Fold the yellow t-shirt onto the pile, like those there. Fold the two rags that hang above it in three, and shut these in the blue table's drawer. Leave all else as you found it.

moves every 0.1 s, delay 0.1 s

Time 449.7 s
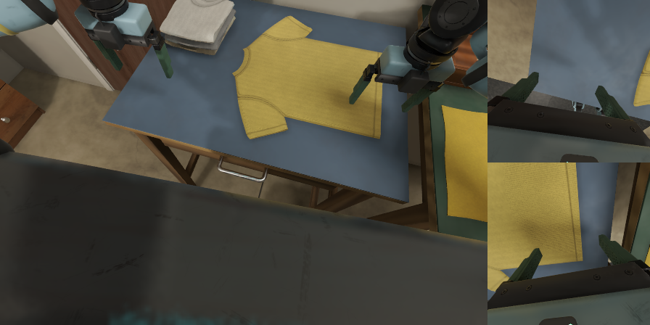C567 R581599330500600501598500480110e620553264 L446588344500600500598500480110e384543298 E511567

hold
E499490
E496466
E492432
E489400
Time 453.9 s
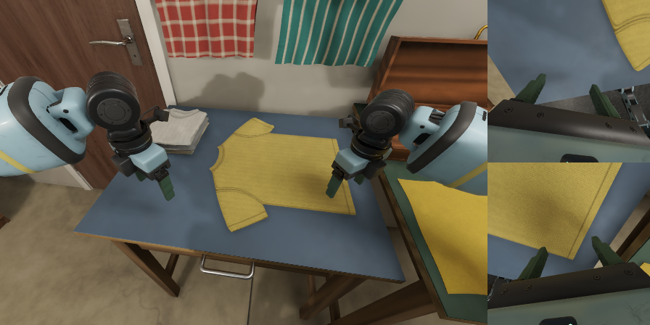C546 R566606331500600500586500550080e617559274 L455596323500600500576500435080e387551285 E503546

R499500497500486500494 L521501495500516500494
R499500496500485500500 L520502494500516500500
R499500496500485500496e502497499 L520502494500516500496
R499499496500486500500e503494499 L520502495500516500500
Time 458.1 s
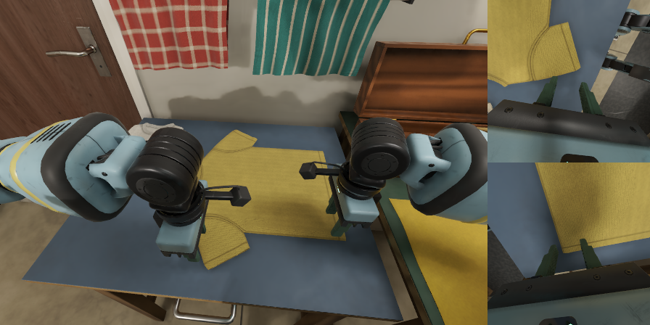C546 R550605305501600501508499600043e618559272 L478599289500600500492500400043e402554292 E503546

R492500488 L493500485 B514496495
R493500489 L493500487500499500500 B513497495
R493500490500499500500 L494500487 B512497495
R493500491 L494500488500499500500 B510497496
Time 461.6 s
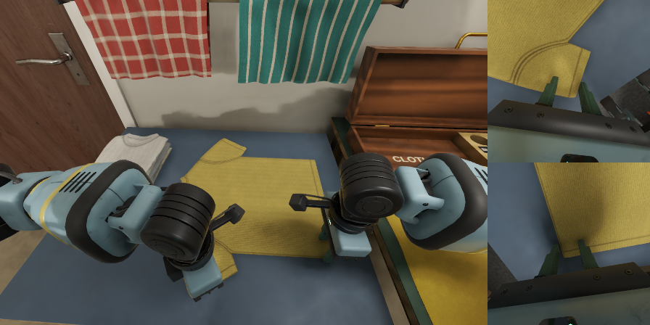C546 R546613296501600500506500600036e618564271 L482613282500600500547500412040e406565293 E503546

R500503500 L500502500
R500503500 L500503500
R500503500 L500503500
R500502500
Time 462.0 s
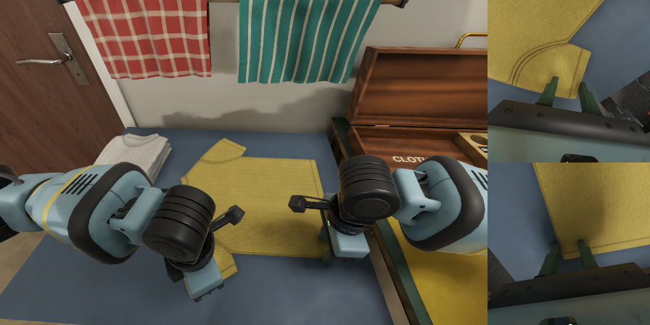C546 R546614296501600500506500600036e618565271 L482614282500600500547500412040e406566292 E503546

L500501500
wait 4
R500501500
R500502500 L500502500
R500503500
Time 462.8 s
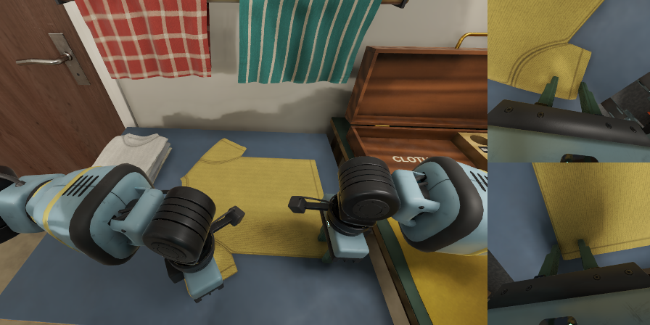C546 R546615296501600501506499600036e618565271 L482614282500600500547500412040e406566292 E503546

L499503500
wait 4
R500503500
hold
hold
hold
R500503500499499501496 L499503501500500500495
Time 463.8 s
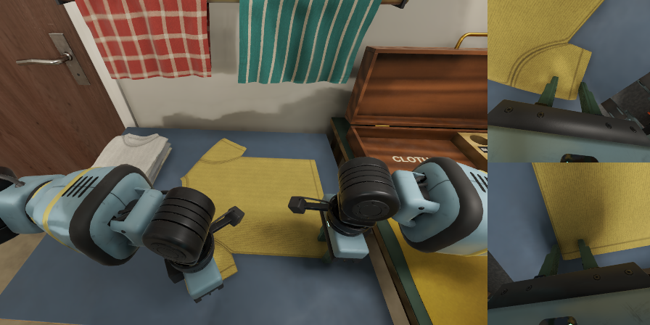C546 R546615296501600501506499600036e618565271 L482615282500600500547500412040e406566292 E503546

R500503501
R500503502499500500495 L499503502500500501495
R500503502 L498502502
R500503502499500500496 L498503503500500500494
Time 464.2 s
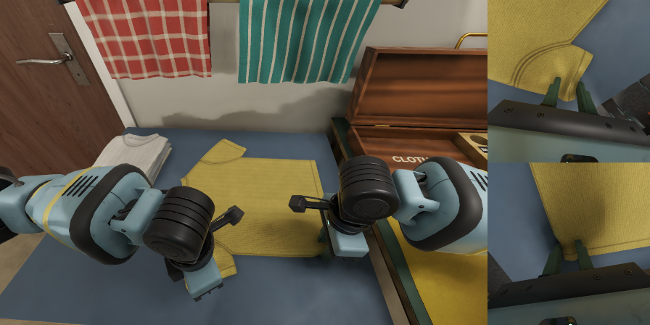C546 R546615297500600501505499600023e618565271 L482615282500600500547500411025e405566292 E503546

R500503503
R500503502499500500496 L499502503500500500495
R500503503 L498503503
R500503502499500500495 L498503503500500501495
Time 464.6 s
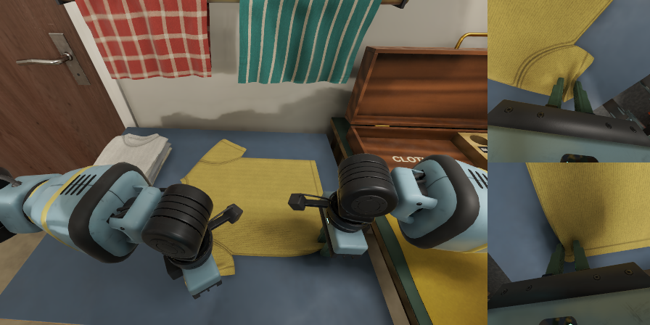C546 R546615298500600500505500600018e618565271 L481615283500600500546500411020e404566292 E503546

R501503502
R501503502500500500496 L499503503500499500495
R501503503 L498503504
R500503502499500499497 L498503503500500500496
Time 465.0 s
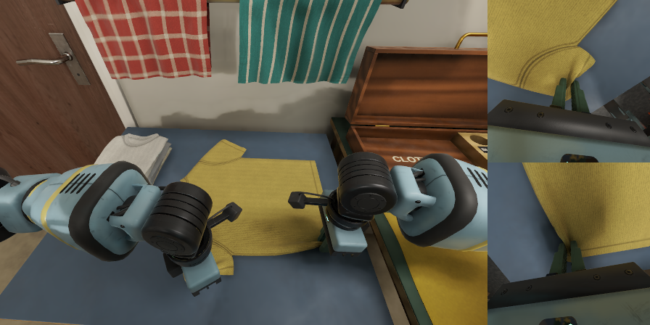C545 R546615299500600501505499600006e618565271 L481615284500600500547500412007e404566292 E503546

R500503503 L498502503
L499503503
R501503503 L499503503
hold
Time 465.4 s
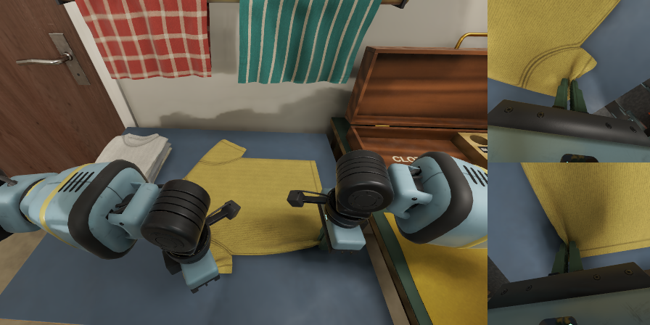C545 R546615300500600500505500600005e617565272 L480615285500600500547500412006e403565292 E503546

L499503502
hold
hold
L500502501
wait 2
R500502501 L500498501499502500500
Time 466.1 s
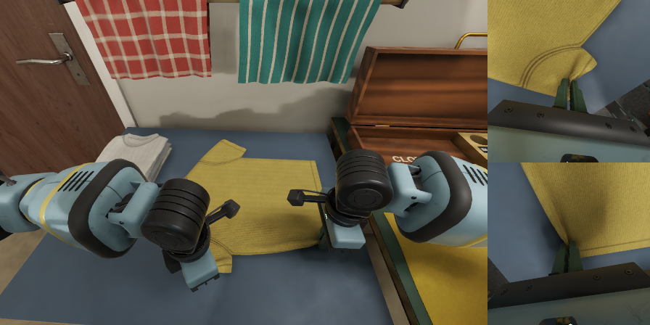C546 R546615300500600500505500600005e617565272 L480615285500600500547500412006e403565292 E503546

R500500501499501500500 L500493502499504500500
R501498502498501500500 L500487504498506499495
R501496503498500500500 L500482506498508499500
R500493503498500501500 L500479508497510499500
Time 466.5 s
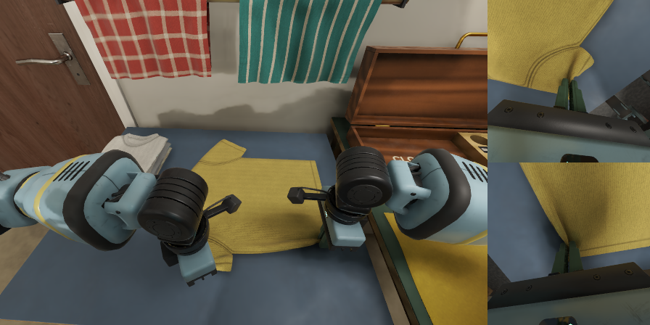C546 R546614300500600497506503600005e617564272 L480609287501600498539498408004e403562292 E503546

R500492503497500501500 L501478510497511498500
R500493505497500500500 L501479513497511498500
R500494506497500500500 L501480517497510499500
R500494506497500500500 L501483520497510499500
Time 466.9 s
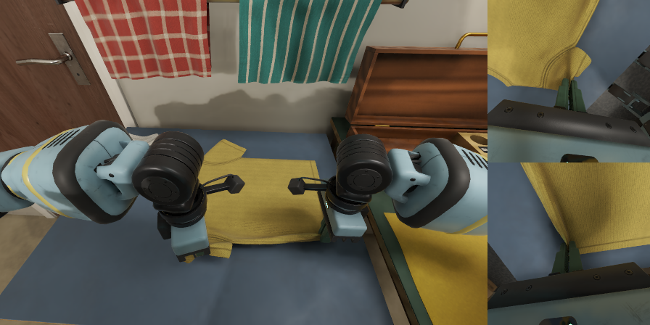C546 R546610302499600493506507600004e616563273 L481600293502600493523492403004e403557293 E503546

R501494507497500500500 L501485522498510498500
R501495508497500500500 L501487523498510498500
R500496508498500500500 L501490523498510499500
R500496508498500500500 L502492524498509499500
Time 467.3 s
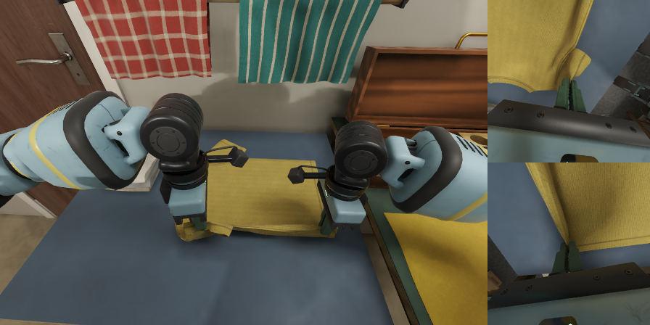C546 R546608306499599488506512599004e614562275 L481594304503599488506488401004e405554295 E503546

R500497508497500500500 L501493525498509499500
R500498508497500500500 L501496525498510498500e508494504
R501499508498500500500 L501499525498510498500
R501500509498500500500 L501501526498509499500
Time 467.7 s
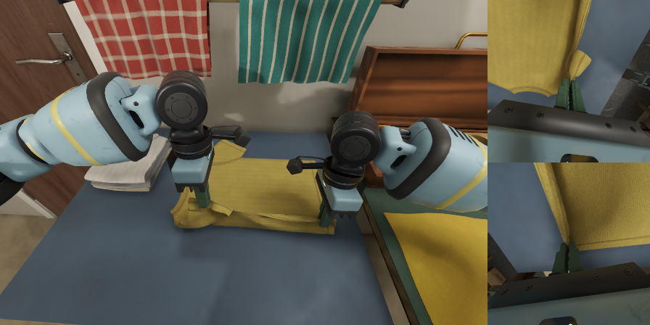C546 R547607310499599484505516599004e612561277 L482592315503599484491484402004e408552296 E503546

R500500509497500500500 L501503526498509499500
R500500508497500500500 L501505525498510499500
R500501508498500500500 L501506525498510499500
R501502508498500500500 L501509524497510498500
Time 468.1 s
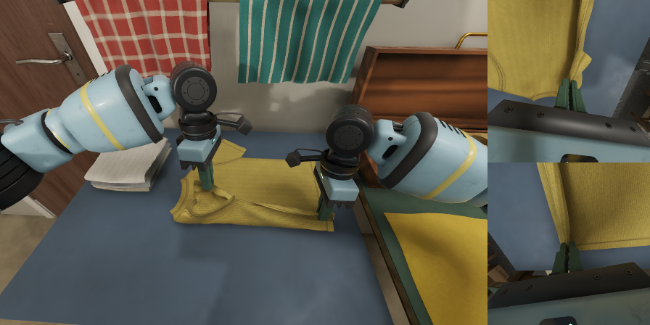C546 R547607313499598481505519598004e609561279 L482594325502598480478481404004e415552298 E503546

R501502508497500500500 L501511523497510498500
R500503507497500500500 L501515521498511499500
R500505506497500501500 L501517519498511499500
R500506505497500501500 L501520516498511498500
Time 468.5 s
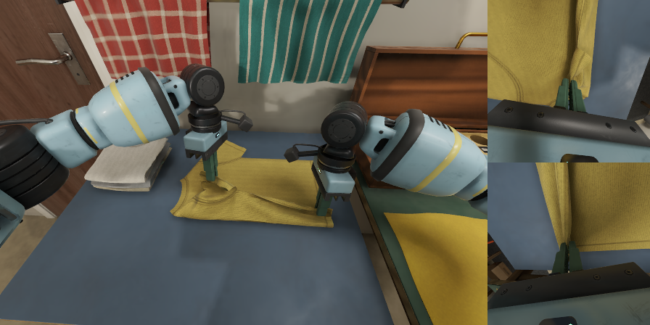C546 R547609316498597475505525597004e607562280 L483601335501597474461477411004e422554300 E503546

R500506504497500500500 L501521512498511498500
R500506503497500500500 L500521509498511499500
R500506502498500500500 L500519506498510499500
R500504501499500500500 L500515504498507499500
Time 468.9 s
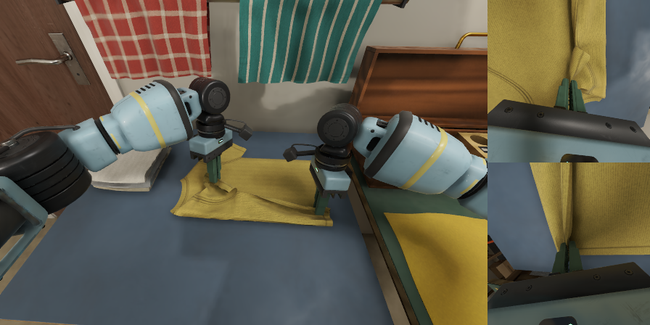C546 R547611317498596472505528596004e605563281 L483609339498596471448475419004e429557300 E503546

R500503501499500500500 L500511502499504499500
L500506501500502499500
L500502500500501500500
hold
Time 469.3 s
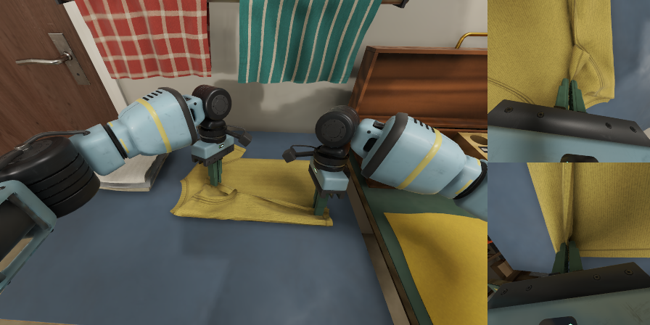C546 R547612318498596471505529595004e604563282 L483612339498595470444474421004e430559300 E503546

hold
hold
L500497498501499500500e495495500
L500494495502498500500
L500490492503497500500
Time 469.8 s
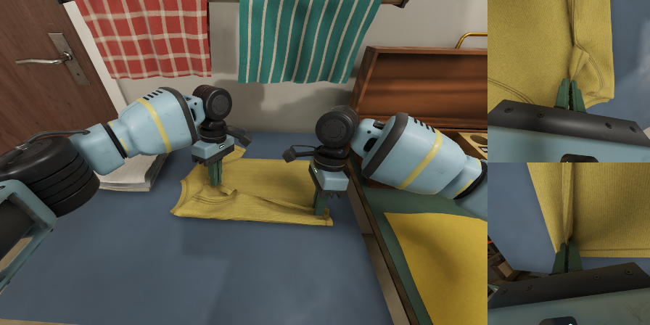C546 R547612318498596471505529596004e604563281 L483611339498596472445475420004e428557300 E503546

L500487490503496501500
L499484488504494501500
L499484485505493501500
L499486484505494501500
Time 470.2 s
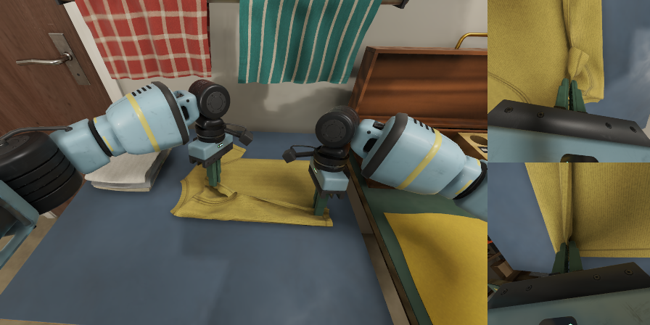C546 R547612318498596471505529596004e604563281 L483605333499598479453481414004e421556299 E503546

L500488483505494501500
L500491482505493501500
L499494481505494501500
L499496478504494500500
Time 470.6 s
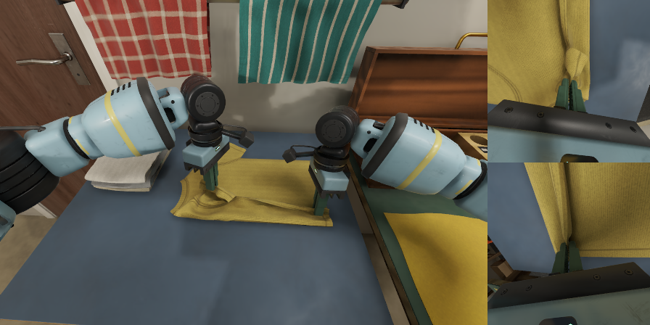C546 R547612318498596471505529596004e604563282 L482601326499599486461487409004e414555298 E503546

L499496474504494500500
L499496472504494501500e486497496
L499497473504494501500
L499497475504494500500
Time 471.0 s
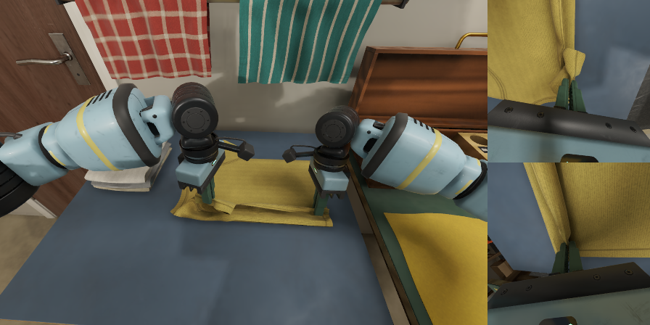C546 R547612318498596471505529596004e604563281 L482599315500600493469493405004e408554296 E503546

L498498479504494500500
L499499485503495500500
L500500492502497500500
L500501503499501500500
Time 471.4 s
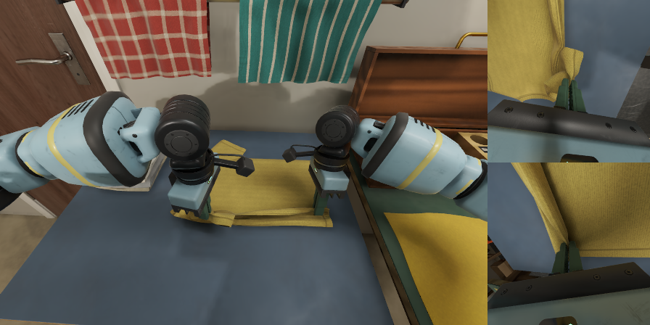C546 R547612318498596471505529596004e604563282 L481598306500600498477498403004e406555295 E503546

L500503512495506500500
L501505519494508500500
L502506524494508500500
L502506525494508499500
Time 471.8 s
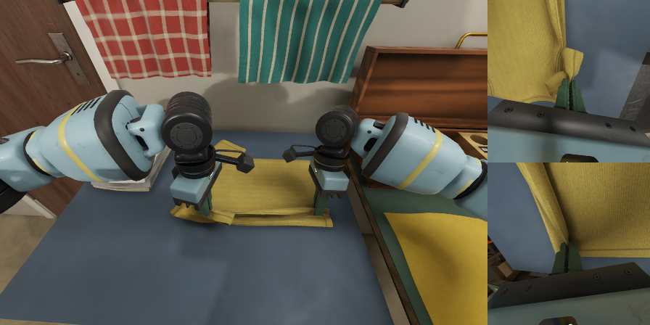C546 R547612318498596471505529596004e604563281 L482599312500600491469492405004e409555296 E503546

L501507524494508499500
L501509522495508499500
L501510519495508499500
L501512517494508499500
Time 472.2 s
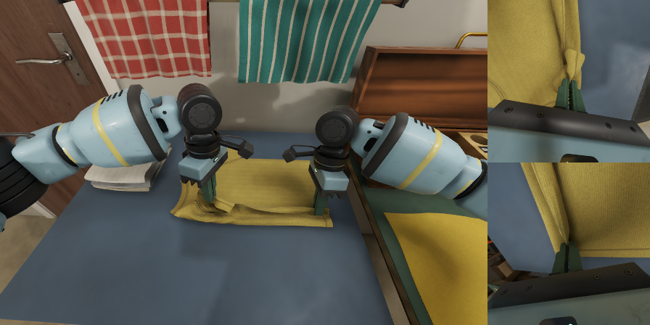C546 R547612318498596471505529596004e604563281 L482603323499598482457483411004e415557298 E503546

L500513516494508499500
L500514513494507499500
L501513511495506499500
L501510509497504499500
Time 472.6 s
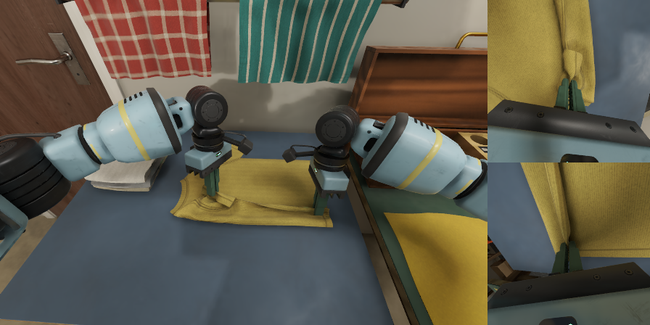C546 R547612318498596471505529596004e604563281 L483609330498596472447475419004e422559299 E503546

L500506506498503499500
hold
L500501500
hold
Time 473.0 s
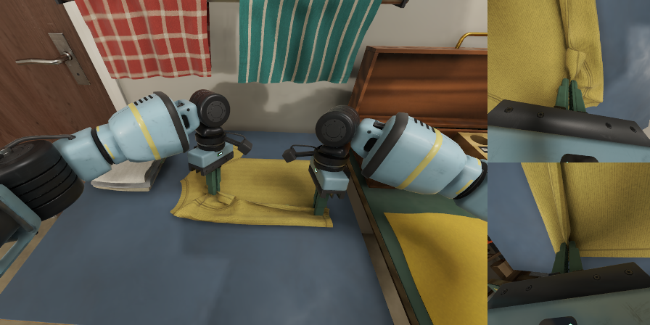C546 R547612318498596471505529596004e604563281 L483611331498595470444474421004e424560299 E503546

hold
R500500501500500500503 L500500501500500500510
R501500502500500500511 L500500503500500500511
R501499503 L500499504
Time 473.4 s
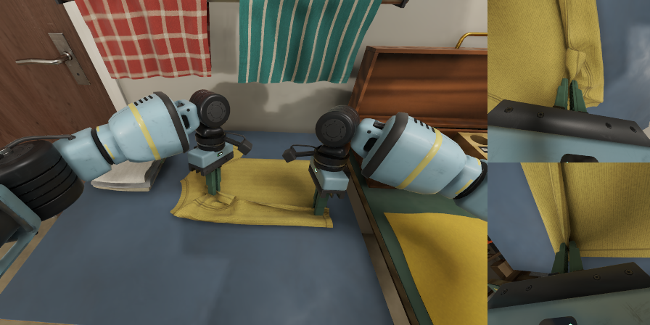C546 R547612318498596471505529596015e604563282 L483611332498595470444474421015e424560299 E503546

R500498504500500500510 L500498504500500500511
R500498504 L501498504
R500499504500500500505 L501499504500500500504
R500499504 L500499504
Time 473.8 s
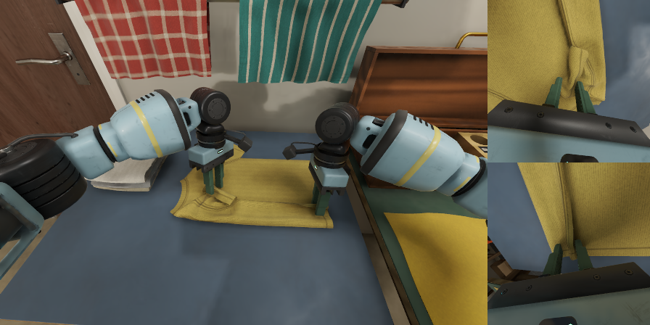C546 R547611320498596471505529595031e603563282 L483610334498595470444474421030e425559300 E503546

R500499503 L500499503
hold
hold
hold
R500500500502500500500 L499500499503500500500e494496500
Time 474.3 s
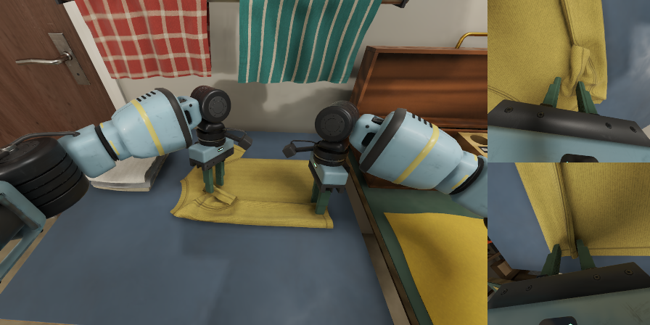C546 R547611321498596471505529595031e603563283 L483610334498595470444474421030e426559300 E503546

R500500499505500500503 L499500497506500500505
R500500499509500499500 L499500496509500500500
R500501501512500499505e512496494 L499502496511500499505
R500501502514500499500 L499503499514500499500
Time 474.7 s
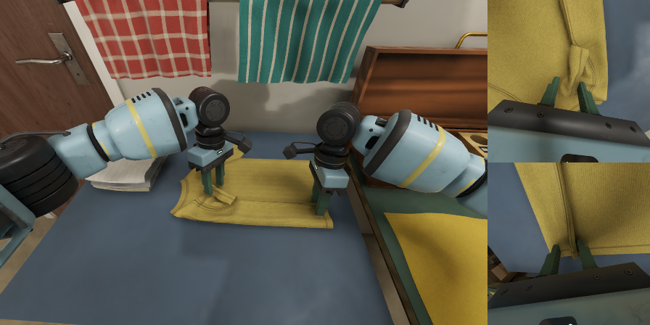C546 R547611321499598481505519598036e606562281 L483610333498598481444483419038e419558299 E503546

R500500503515500499500 L499503502516500499500
R500502506511500500500 L502503506511500499500
R501503509505500500500 L505504509505500500500
R501503512 L509504512
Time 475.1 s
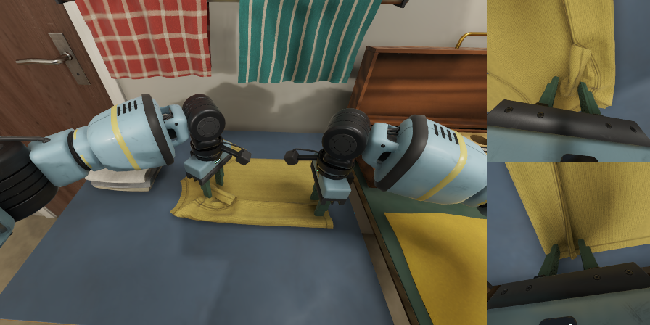C545 R547612323500600499506501600036e610562279 L483612335500600499444499417038e416558298 E503546

R501502513 L510502514
R501501514 L509501515
R500500515 L510500515501500500500
R500500514501500500500 L510500514
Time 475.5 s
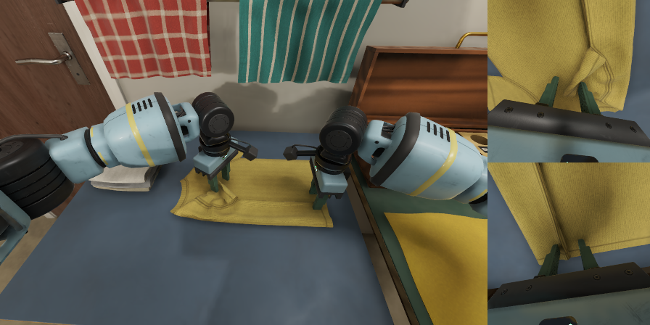C546 R548612329500600499505501600036e607561281 L488612342500600500444500417038e423558299 E503546

R501500513 L509500513
R501499511 L507499511
R500497510 L506497509
R500493509 L505492509
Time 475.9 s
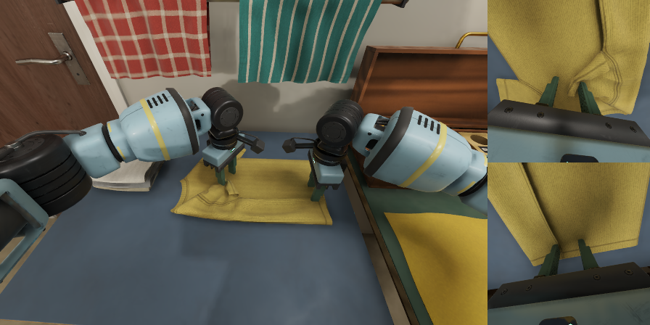C546 R548612334500600500505500600036e604561282 L491612346500600500444500417038e429557300 E503546

R500489508 L505488508
R500487507 L505486506
R500486505 L504487504
R500489503 L502489503
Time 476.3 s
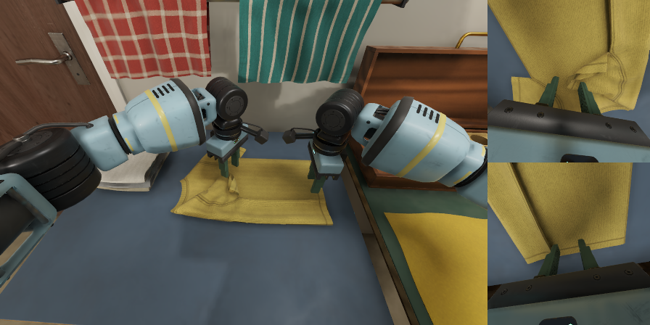C546 R548607337500600500505500600036e602558284 L493607349500600500444500417038e433554301 E503546

R501492502 L501492502
L501496501e500494500
R500499501 L500499500
hold
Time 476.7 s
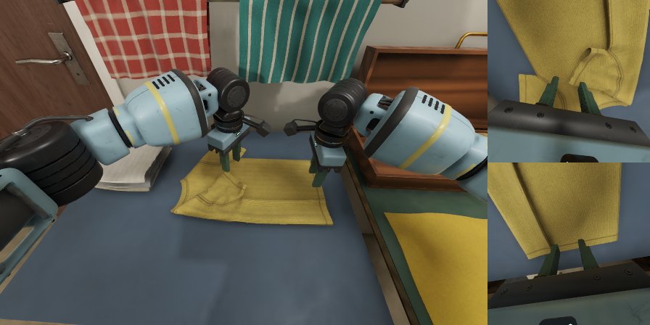C546 R548604338500600500505500600036e602557284 L494604350500600500444500417038e433552301 E503546

hold
L494500494
L488500488
L482501484
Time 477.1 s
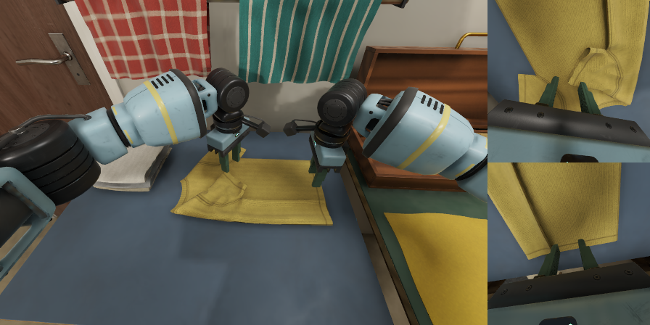C546 R548604338500600500505500600036e602557284 L491604347499600500444500417038e429553301 E503546

L480502481499500499497
L481503480
L483504481
L486506482
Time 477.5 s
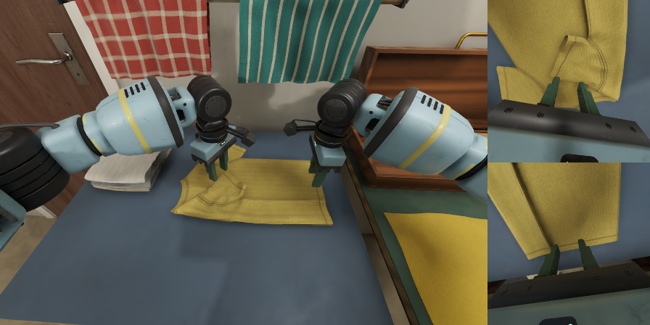C546 R548604338500600500505500600036e602557284 L483606339500600500444500417035e417555298 E503546

L490507484
L494509486
L497511488500500500497
L499513491
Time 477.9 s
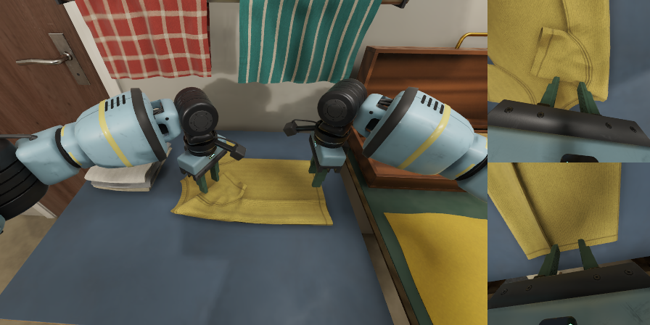C546 R548604338500600500505500600036e602557284 L480609333500600500444500417034e411558296 E503546

L499512494
L500507497
hold
hold
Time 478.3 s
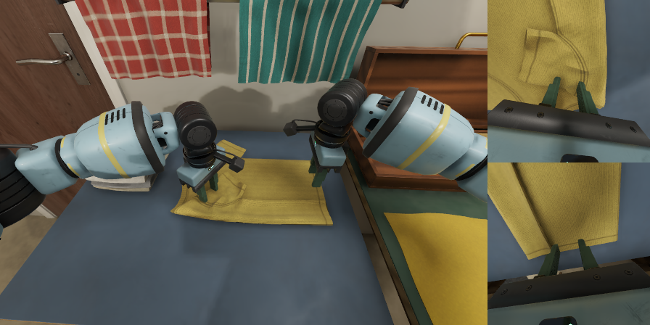C546 R548604338500600500505500600036e602557284 L479613331501600500444500417032e410560296 E503546

hold
hold
L498500497
L496501493e493497498
L493501489
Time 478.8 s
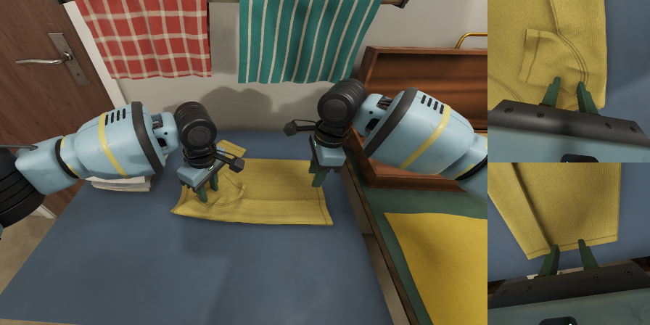C546 R548604338500600500505500600036e602557284 L479613330501600500444500417032e409559295 E503546

L492500488500501501500
L494500489
L495500492
L497499495
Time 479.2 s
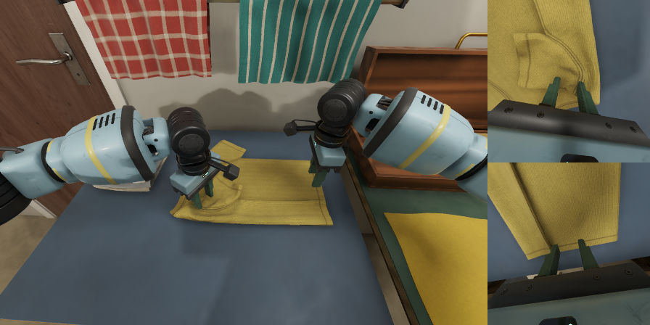C546 R548604338500600500505500600036e602557284 L476613325500600500443500418032e405559294 E503546

L499497498
L500494500
L500490501
L500487501
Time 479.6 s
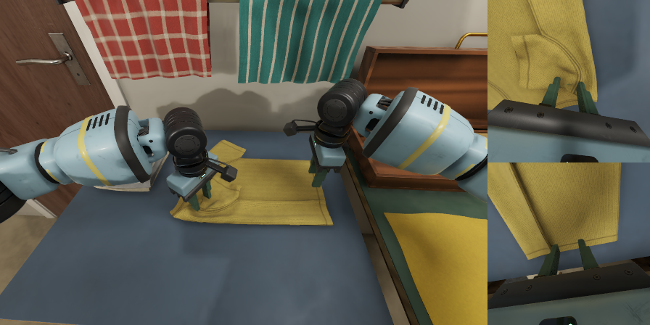C546 R548604338500600500505500600036e602557284 L475611324500600500443500418032e405558294 E503546

L501485502
L501486502
L500490502
L500495501
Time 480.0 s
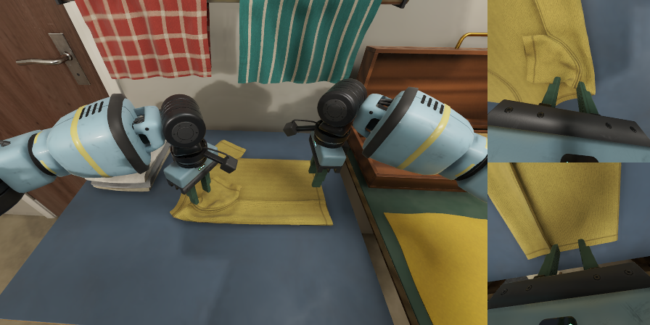C546 R548604338500600500505500600036e602557284 L475605325500600500443500418032e405556294 E503546

hold
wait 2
R500500499
R500500498 B501500500
R500500497 B502500500
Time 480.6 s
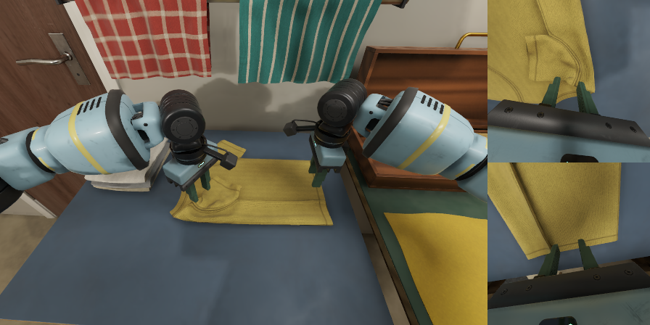C546 R548604338500600500505500600036e602557284 L475604325500600500443500418032e405555295 E503546

R500500497 B504500500
R500500496 B505500500
R500500494 B506500500
R499500493 B507500500
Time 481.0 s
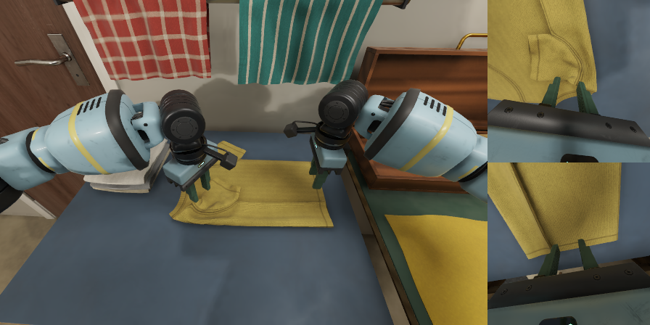C546 R548604336500600500505500600036e604558284 L475604325500600500443500418032e405555295 E503546

R499500492 B508500500
R500501491e506498497 B509500500
R500501491 B509500500
R499500491 B510500501
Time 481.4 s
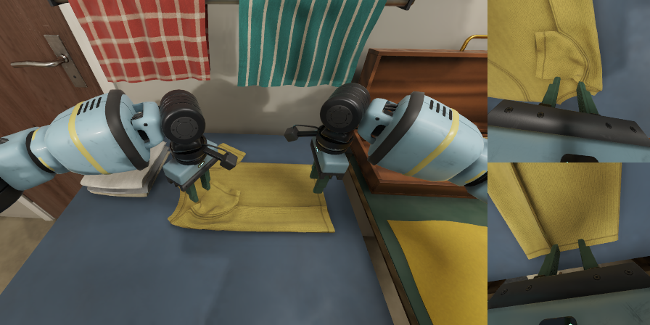C546 R548604332500600500506500600036e606557282 L475604325500600500443500418032e405556295 E503546

R499499490 B510500501
R500500490 B510500500
R500500490 B510500500
R499500490 B510500500
